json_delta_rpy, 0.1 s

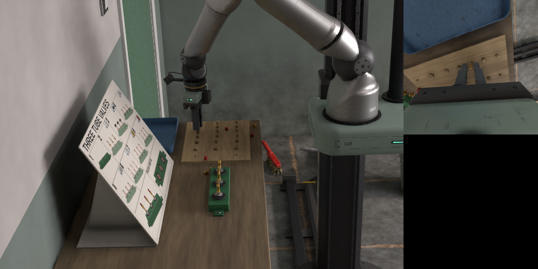R -79 -452 39, 0 0 -100, -97 24 0, 16. Base. Camera 1824 -294 893, -90 -7 -42, -5 100 -6

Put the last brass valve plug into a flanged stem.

{"arm": {"grip": 0.00}}
